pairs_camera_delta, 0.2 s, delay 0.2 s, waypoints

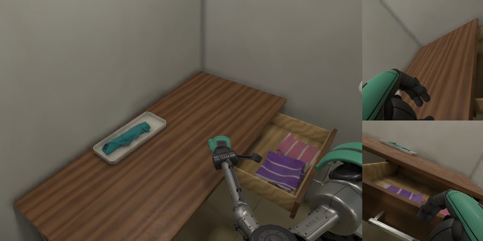R 701 191 1250, -50 70 51, -74 -65 17, 32, tips 15 23 124, 23 70 125, 6 70 125, -10 40 66, -21 39 59. L 155 129 1067, 3 52 85, -2 86 -52, 22, tips 15 -28 124, 24 -65 125, 6 -66 125, -10 -40 66, -21 -39 59. Base. Camera 1708, -4 -78 -62

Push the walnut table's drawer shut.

R: position x=+3 y=+9 z=+1 rotation rx=+0.5 ry=+1.0 rz=+2.7 grip=-1 thumb thumb_x=+0 thumb_y=+0 thumb_z=+0 index index_x=+0 index_y=+0 index_z=+0 middle middle_x=+0 middle_y=+0 middle_z=+0 ring ring_x=+0 ring_y=+0 ring_z=+0 little little_x=+1 little_y=+0 little_z=-1 | L: position x=+0 y=+0 z=+0 rotation rx=-0.4 ry=+0.4 rz=+0.5 grip=+1 thumb thumb_x=+0 thumb_y=+0 thumb_z=+0 index index_x=+0 index_y=-1 index_z=+0 middle middle_x=+0 middle_y=+0 middle_z=+0 ring ring_x=+0 ring_y=+0 ring_z=-1 little little_x=+1 little_y=+0 little_z=-1 | base forward=+0 left=+1 turn_left=+0.0
